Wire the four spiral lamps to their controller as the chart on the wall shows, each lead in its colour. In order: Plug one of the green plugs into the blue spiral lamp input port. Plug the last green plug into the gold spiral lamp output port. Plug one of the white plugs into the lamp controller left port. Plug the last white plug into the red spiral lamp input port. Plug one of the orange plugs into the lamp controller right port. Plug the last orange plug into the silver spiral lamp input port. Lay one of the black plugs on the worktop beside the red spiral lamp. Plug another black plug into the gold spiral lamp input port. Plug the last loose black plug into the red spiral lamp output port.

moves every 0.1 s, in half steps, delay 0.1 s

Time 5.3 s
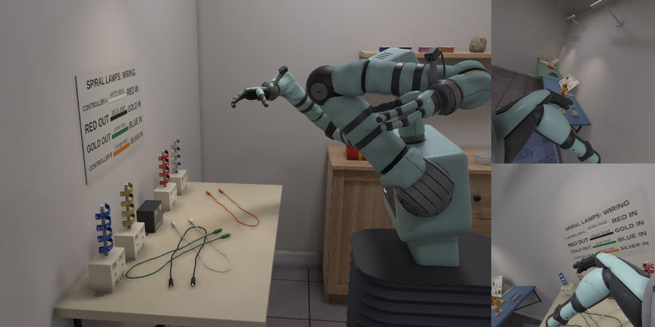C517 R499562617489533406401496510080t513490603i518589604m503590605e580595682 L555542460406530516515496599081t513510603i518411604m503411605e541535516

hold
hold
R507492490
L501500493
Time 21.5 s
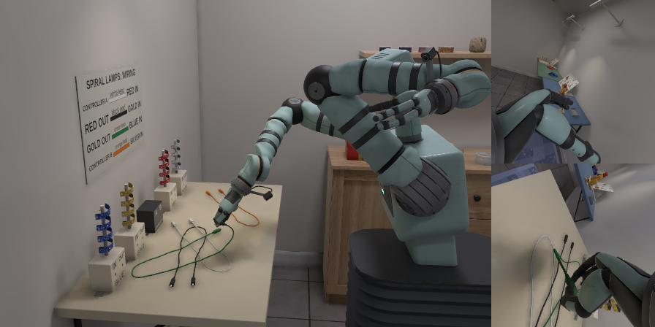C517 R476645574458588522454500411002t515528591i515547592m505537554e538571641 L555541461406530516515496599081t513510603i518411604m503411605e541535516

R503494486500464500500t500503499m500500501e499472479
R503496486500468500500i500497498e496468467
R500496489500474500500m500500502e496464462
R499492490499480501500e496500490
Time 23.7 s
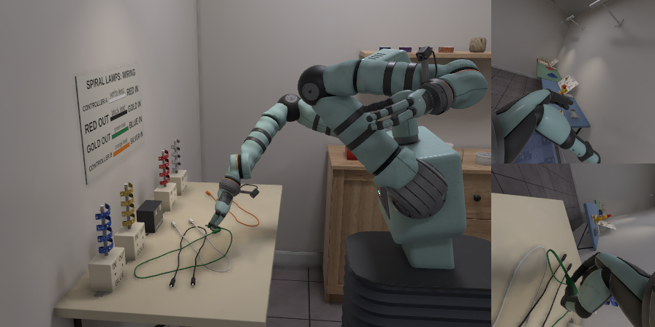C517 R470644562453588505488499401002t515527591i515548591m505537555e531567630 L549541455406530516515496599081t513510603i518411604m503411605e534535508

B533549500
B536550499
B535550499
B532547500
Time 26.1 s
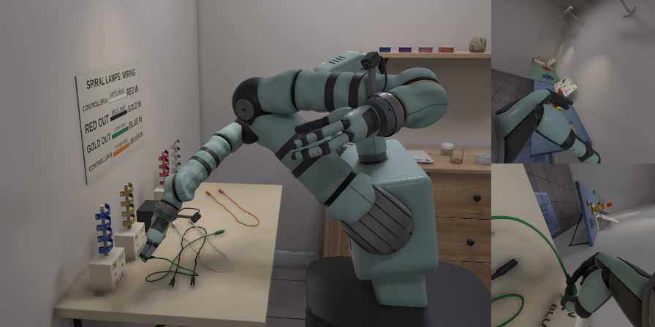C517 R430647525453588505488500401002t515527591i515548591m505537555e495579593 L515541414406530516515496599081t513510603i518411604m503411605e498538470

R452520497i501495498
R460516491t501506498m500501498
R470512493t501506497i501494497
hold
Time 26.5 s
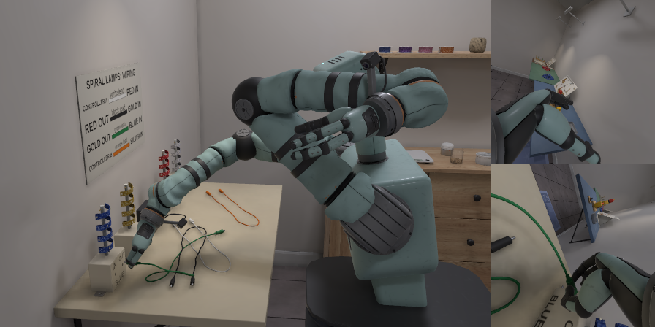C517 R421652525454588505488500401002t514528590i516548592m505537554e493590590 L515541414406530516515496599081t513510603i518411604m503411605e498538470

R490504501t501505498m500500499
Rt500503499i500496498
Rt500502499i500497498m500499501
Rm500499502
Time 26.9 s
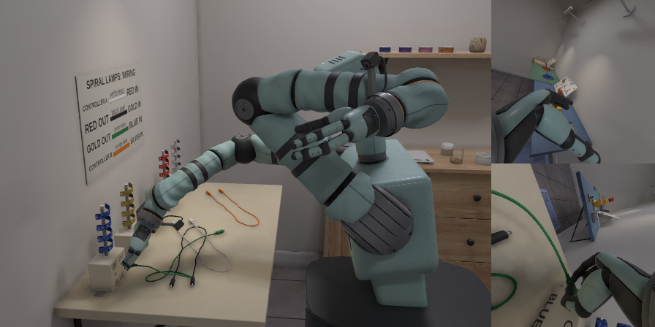C517 R420652525453588505488500401002t515528590i515548592m505538553e492591588 L515541414406530516515496599081t513510603i518411604m503411605e498538470

hold
Rm500500502
hold
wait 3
R490504501
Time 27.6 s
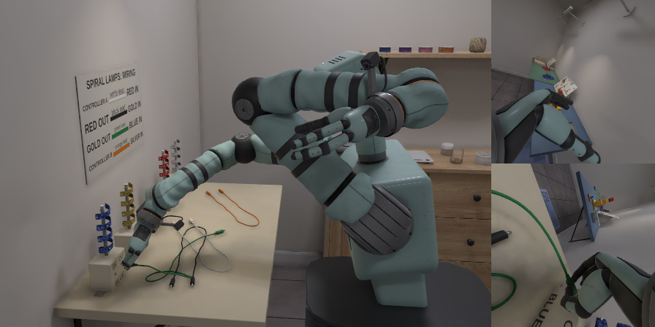C517 R420652525453588505488500401002t514527590i515548591m505537556e492591588 L515541414406530516515496599081t513510603i518411604m503411605e498538470

R487506501
R487506501
hold
hold
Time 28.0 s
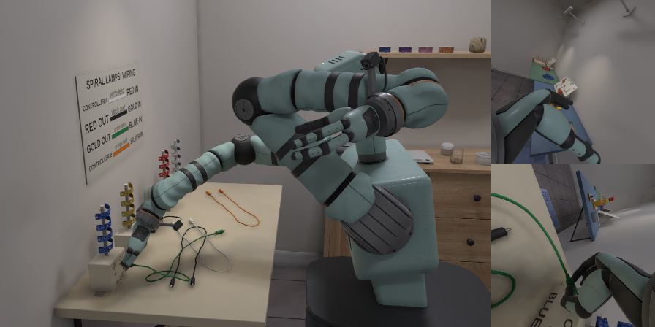C517 R419653525453588505488500401002t514527590i515548591m505537556e492592588 L515541414406530516515496599081t513510603i518411604m503411605e498538470

R494504500
hold
R494506500
R492516500
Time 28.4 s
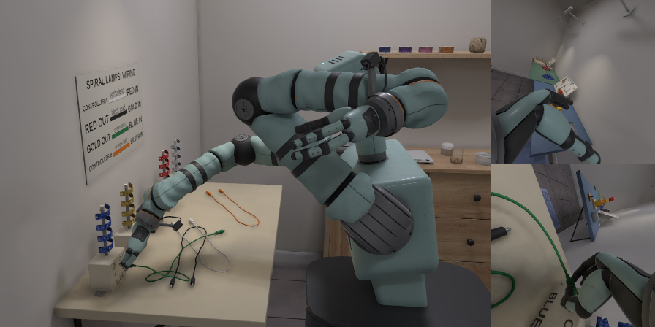C517 R419653525453588505488500401002t514527590i515548591m505537556e492592588 L515541414406530516515496599081t513510603i518411604m503411605e498538470

R490526499
R490528499
R492526497
R492522497
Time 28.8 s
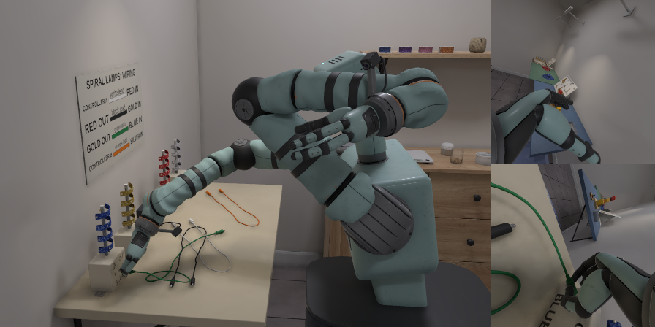C517 R418657524453588505488500401002t514527590i515548591m505537556e492595586 L515541414406530516515496599081t513510603i518411604m503411605e498538470

R490514499
R486508500
R484506501
R484504501
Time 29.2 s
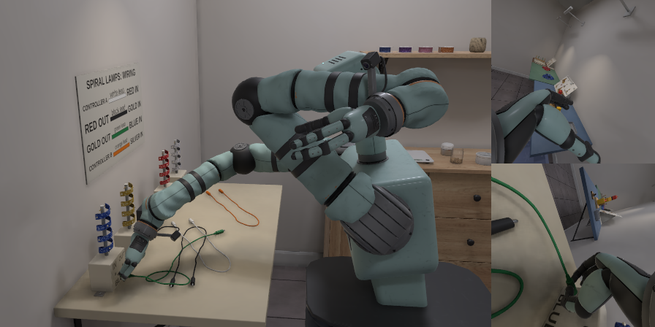C517 R417660524453588505488500401002t514527590i515548591m505537556e492598585 L515541414406530516515496599081t513510603i518411604m503411605e498538470

R483504503
R486502503
R489502503
R489502503t500503499e499480504
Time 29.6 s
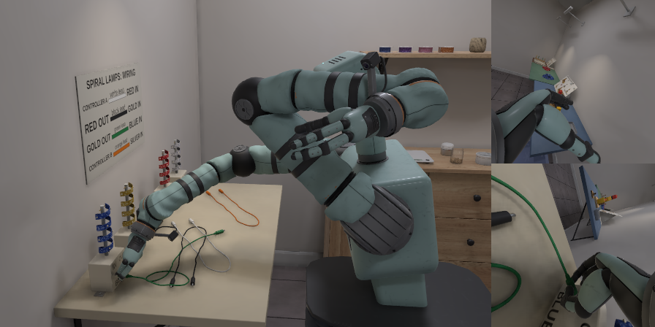C517 R416660524453588505488500401002t515527590i515548591m505537556e491600584 L515541414406530516515496599081t513510603i518411604m503411605e498538470

R489504503t500504499
Rt500505498i501496498m500500499
Ri501495498m500500498
Rt500506498
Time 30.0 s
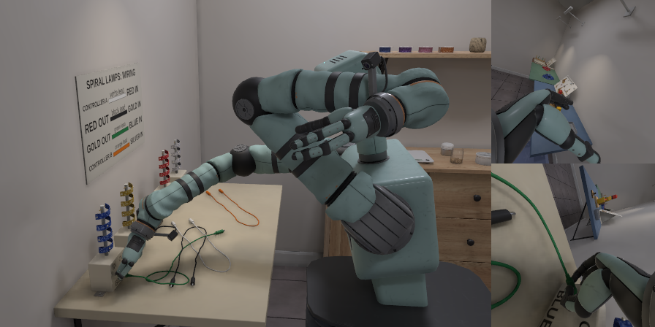C517 R415660524453588505488500401002t515528590i516548591m505537555e491599583 L515541414406530516515496599081t513510603i518411604m503411605e498538470

Ri501494497m500501498
Rt501509496i502491495
R489502503t501515492i503486491m500500501
R487502504t502518489i503483488m500500501
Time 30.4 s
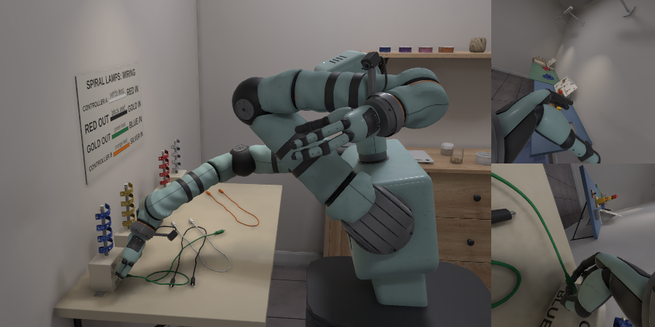C517 R415660524453588505488500401002t515528590i517547591m505538553e491599583 L515541414406530516515496599081t513510603i518411604m503411605e498538470

R484502504m501500500
R483502506t502519489m500500499
R482504507
R480504508
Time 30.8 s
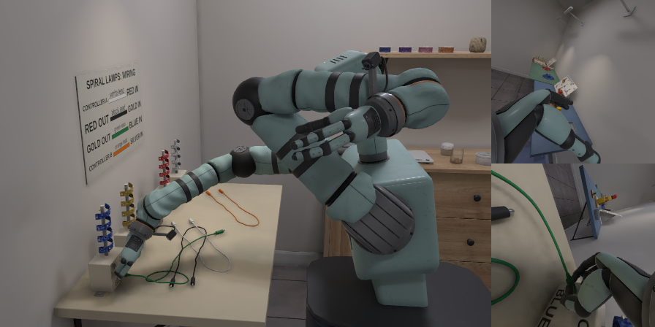C517 R415659524453588505488500401001t516528590i516548591m506538553e491600582 L515541413406530516515496599081t513510603i518411604m503411605e498538470

R477502508
R477502508
R477504511
R480504508
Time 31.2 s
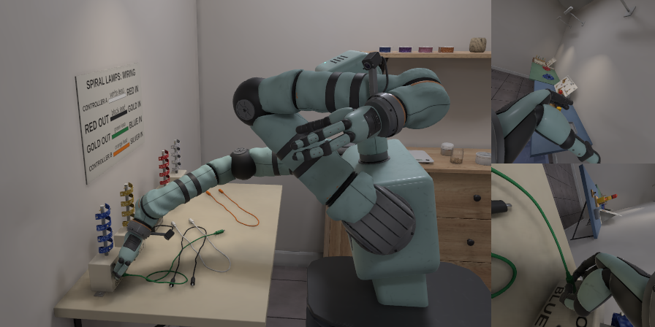C517 R413659525453588505489500401001t517529590i516548592m505538553e491601581 L515541413406530516515496599081t513510603i518411604m503411605e498538470

R480504508t499517490i504482487
hold
Rt500518490i504482488
hold
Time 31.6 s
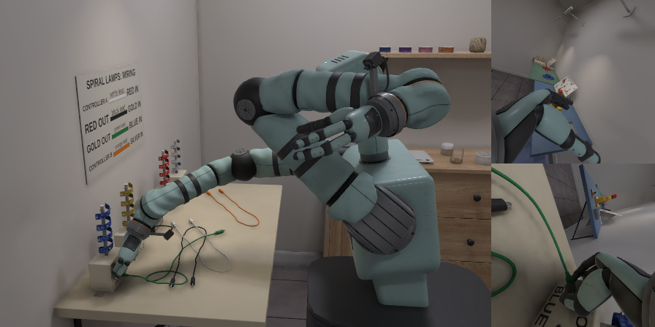C517 R413659525453588505489500401001t518529590i516548592m505538553e491602580 L516541413406530516515496599081t513510603i518411604m503411605e498538470

hold
hold
R484504504t499512494i502487493
R487504501t500503499i501497499
R489504500t500499500i500501500
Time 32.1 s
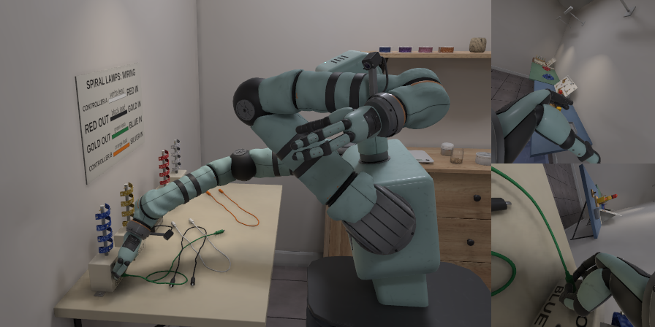C517 R413659525453588505489500401001t518529590i516548592m505538553e491602580 L515541414406530516515496599081t513510603i518411604m503411605e498538470

R490506499501500499500t499498500
R490504499t499498500i499502500
R493500499t499498500i499503500
R500488497t498494500i498508500m500499502
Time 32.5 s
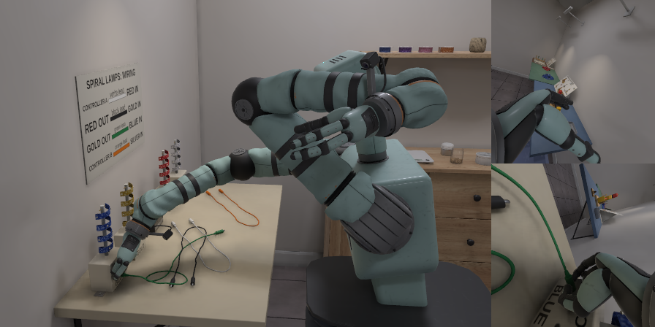C517 R412659525453588506488500401004t518526590i516549592m505538553e491601580 L515541414406530516515496599081t513510603i518411604m503411605e498538470

R507476499t497491500i499509500m500500505
R516464499t497494500m500499506
R524454499500500500500t498499500m500500506
R541450496500500506500m500500504e515402544
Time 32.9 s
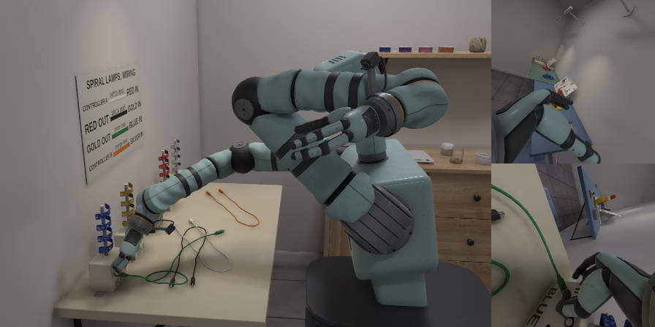C517 R415654524453588506488501401016t516519590i514558592m505537557e491595584 L515541414406530516515496599081t513510603i518411604m503411605e498538470

R558452496501500510500m500500503
R565460498
R562468498500500497500
R551476498497500491500
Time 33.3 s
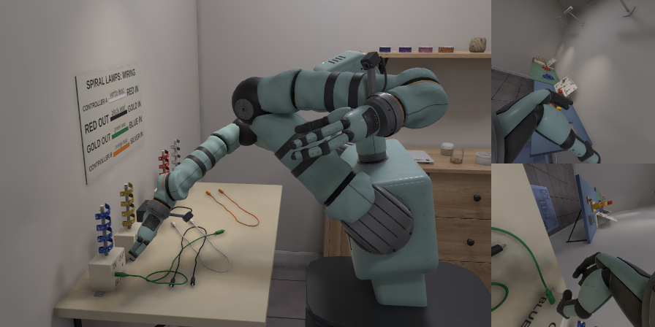C517 R427643523448585507488501401015t515520590i514559592m505536562e495575591 L515541414406530516515496599081t513510603i518411604m503411605e498538470

R538482499497498489500t499500500
R517490500500498492500
hold
R494502500
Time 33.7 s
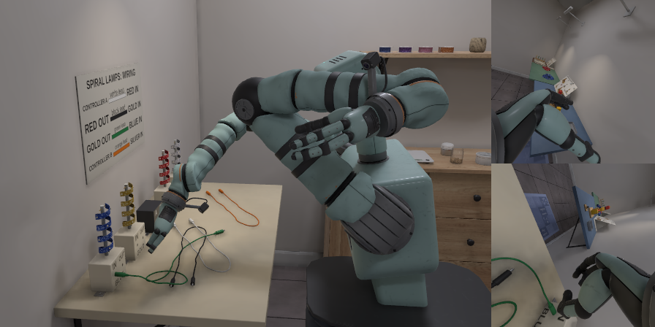C517 R437638523452588506488500401015t514520590i514559592m505536562e498568593 L515541414406530516515496599081t513510603i518411604m503411605e498538470

hold
hold
hold
hold
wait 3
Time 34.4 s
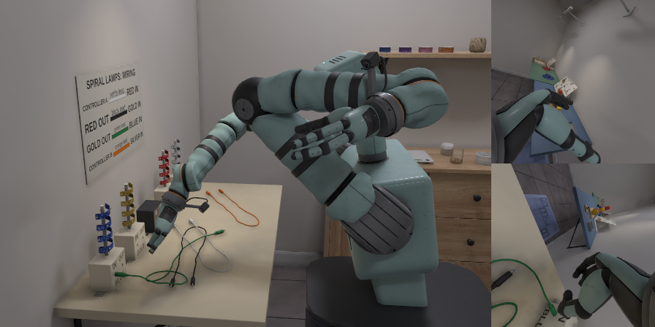C517 R437638522453588506488500401015t514520590i514559592m505536562e498568593 L515541414406530516515496599081t513510603i518411604m503411605e498538470

R496502504501502499500
R499506510503506494500
R505512523503512486500
R514518540506522477500e514480514
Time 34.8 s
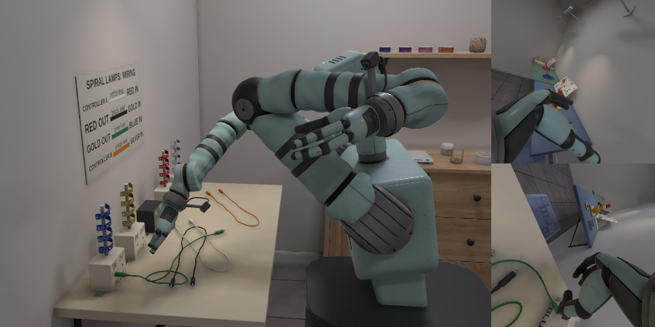C517 R439639524456589508485502401015t514520590i514559592m505536562e498567593 L515541414406530516515496599081t513510603i518411604m503411605e498538470

R522524554510534470500e517480520
R531528568513544465500e518480521
R539526582517556463500e522482528
R547524594522566462500e525484531
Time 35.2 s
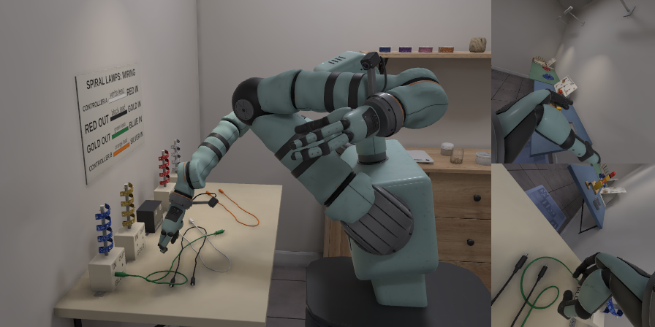C517 R446645538482595524460516410015t514520590i514559592m505536562e500566597 L515541414406530516515496599081t513510603i518411604m503411605e498538470

R551520604527574465500e527484533
R554512609531580469500e529482533
R556504611534586478500e531484534
R554496612540586489500e534488537
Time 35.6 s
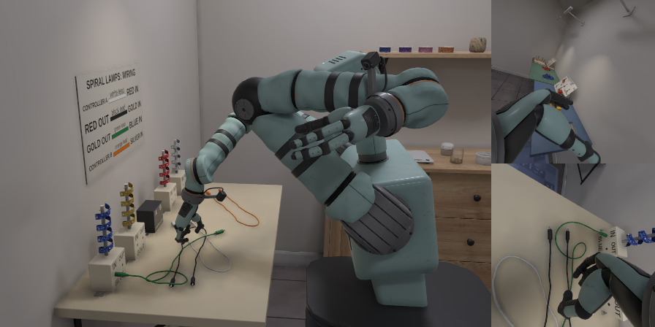C517 R460647561525588540425544451015t514520590i514559592m505536562e505564603 L515541414406530516515496599081t513510603i518411604m503411605e498538470

R551486609542584498500e535492538
R547480605545580506500e534492534
R539474599545572515500e534486529
R532470589544562522500e534490529
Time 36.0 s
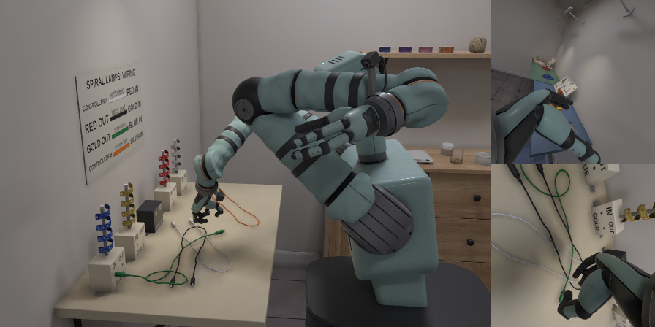C517 R472643585550576541413547518015t514520590i514559592m505536562e511564611 L515541414406530516515496599081t513510603i518411604m503411605e498538470

R525468579542552526500e532492527
R519468568539542526500e528494523
R515472555534532526500e525492517
R508476542528522523500e523492514
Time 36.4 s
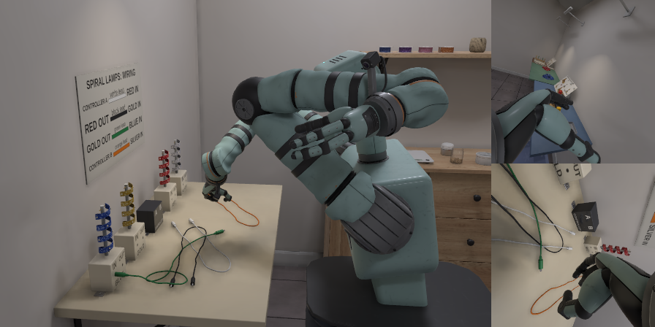C517 R478636602550574544422518559015t514520590i514559592m505536562e517564616 L515541414406530516515496599081t513510603i518411604m503411605e498538470

R503482531521516519500e520496514
R500488520513510513500e518496513
R499496510507504504500e513494507
Re510492504
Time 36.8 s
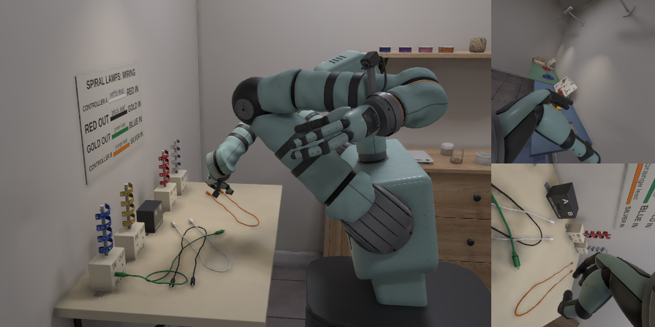C517 R479632608546575548427500569015t514520590i514559592m505536562e519564619 L515541414406530516515496599081t513510603i518411604m503411605e498538470

hold
hold
hold
R490524496496500504500
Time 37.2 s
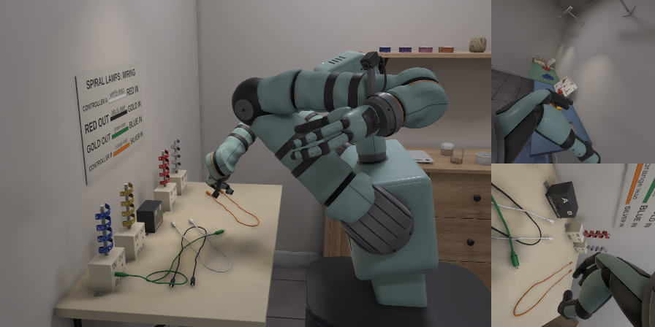C517 R479632609546574549427500569015t514520590i514559592m505536562e519564619 L515541414406530516515496599081t513510603i518411604m503411605e498538470

R480546491491500508500
R473558490489500511500
R472564491484498515500
R476562493481498518500
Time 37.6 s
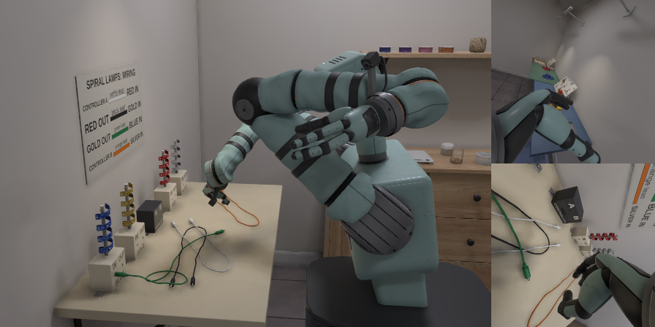C517 R475642607541580543427500569015t514520590i514559592m505536562e517569619 L515541414406530516515496599081t513510603i518411604m503411605e498538470

R482556498480500520500
R487552507486500514500
R493550515
R494542517
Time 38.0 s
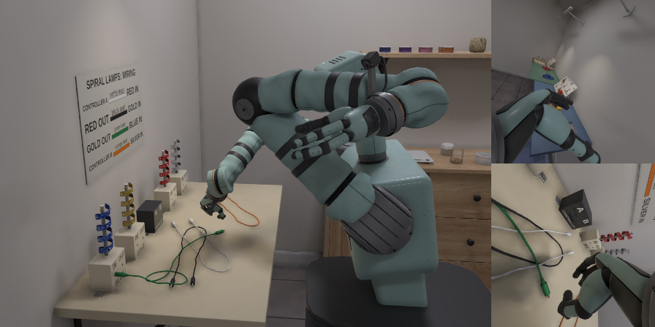C517 R472654607532589534427500569015t514520590i514559592m505536562e518577622 L515541414406530516515496599081t513510603i518411604m503411605e498538470

R497530514
R499518507
hold
hold
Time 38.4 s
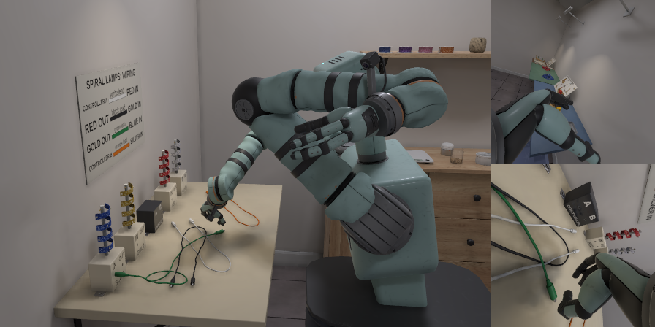C517 R472659609531589534427500568015t514520590i514559592m505536562e518580623 L515541414406530516515496599081t513510603i518411604m503411605e498538470

hold
hold
R500506500500504500500
R503510497499510501500
R504512496499514501500
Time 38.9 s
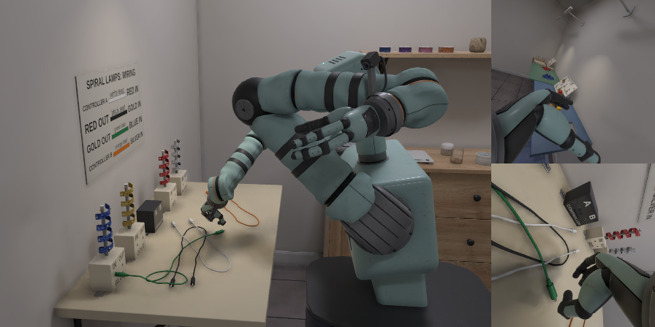C517 R472659609531589533428500569015t514520590i514559592m505536562e518580623 L515541414406530516515496599081t513510603i518411604m503411605e498538470

R506516497500514500500
R504522499499512499500
R503528497499508499500
R501530499
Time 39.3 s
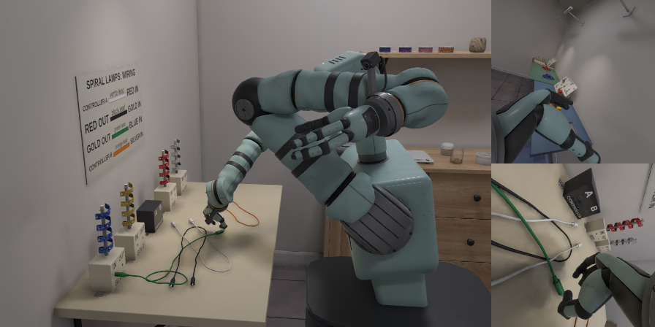C517 R474662609534589529435500576015t514520590i514559592m505536562e516582621 L515541414406530516515496599081t513510603i518411604m503411605e498538470

R499528499
R497524500
R497518500
hold
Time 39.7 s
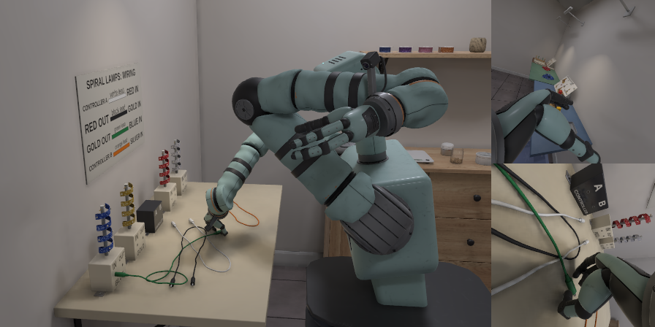C517 R475668608535589528436500577015t514520590i514559592m505536562e515585620 L515541414406530516515496599081t513510603i518411604m503411605e498538470

R497510500
Ri500499500
Ri500499501
R497508500t501502501i500498501
Rt501505501i500496501
R497506500
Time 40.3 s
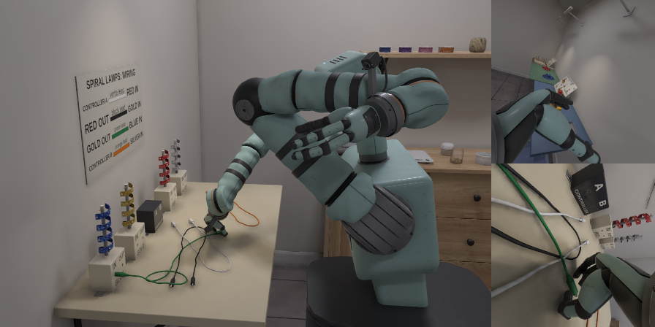C517 R475668609534589529436500577015t514520590i514559591m505536562e514586620 L515541414406530516515496599081t513510603i518411604m503411605e498538470

Ri501495500
Rt501502500i501495500
Ri501495500
Rt501502500i501495501
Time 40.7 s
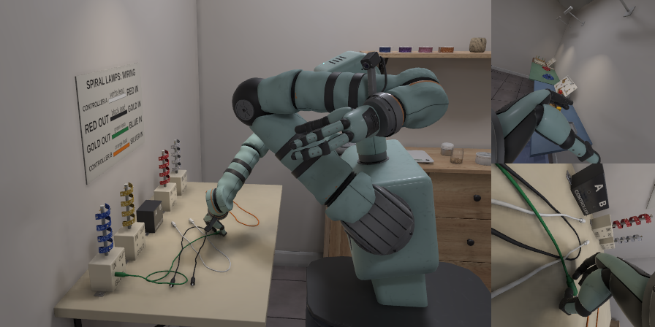C517 R474668608534589529436500577008t514524591i515555591m505536562e514585620 L515541414406530516515496599081t513510603i518411604m503411605e498538470

Rt501502500i500496501
Rt500503500i500496501
R500506500t500503500i500495500
hold
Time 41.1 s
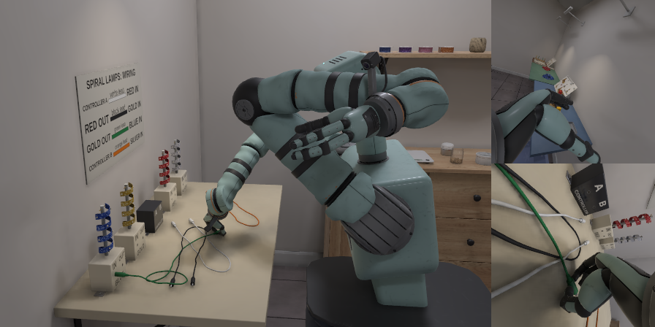C517 R474668608534589528436500577004t514527591i515550591m505536562e514585620 L515541414406530516515496599081t513510603i518411604m503411605e498538470

Rt500499499i500499499
R499502499t501502498i501497498m500500499
R499492499500498500500t501504497i501495497m500500497
R497478500500494500500t501504498i501496498
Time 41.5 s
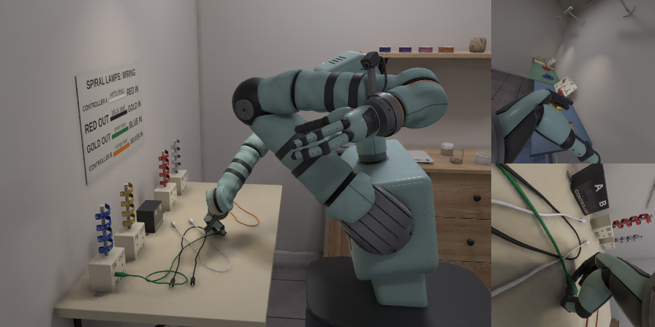C517 R475668608535589528436500577003t514527590i515549591m505536562e515585620 L515541414406530516515496599081t513510603i518411604m503411605e498538470

R496462499501490499500t500503499i500497499m500500497
R493452496501488499500t500502500i500498500m500500497
R486454491500482500500
R479462487500476500500m500500498
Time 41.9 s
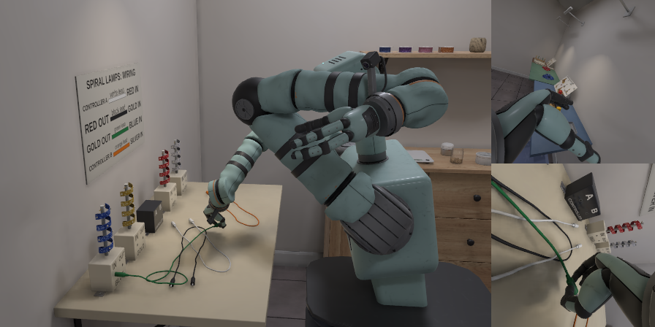C517 R474660608533589531431500572002t515527590i515548591m505537558e517581622 L515541414406530516515496599081t513510603i518411604m503411605e498538470

R480474486500472500500t500503499i500497499
R483484489501466499500
R483490489501464499500
R480492489500464500500
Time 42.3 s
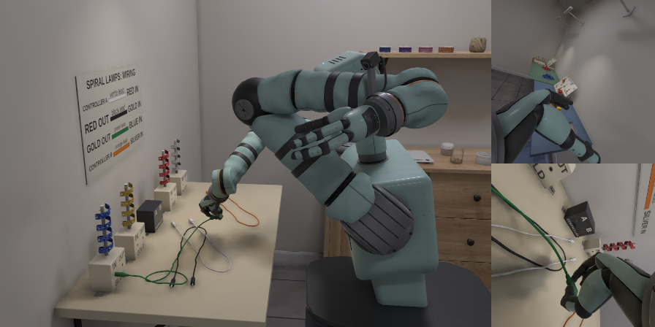C517 R470653605525589538417500555002t515527590i515548592m505537556e521578624 L515541414406530516515496599081t513510603i518411604m503411605e498538470

R476492484499464501500
R475492483500466500500i501496498
R475492483500464500500
R475494483500464500500e523486512
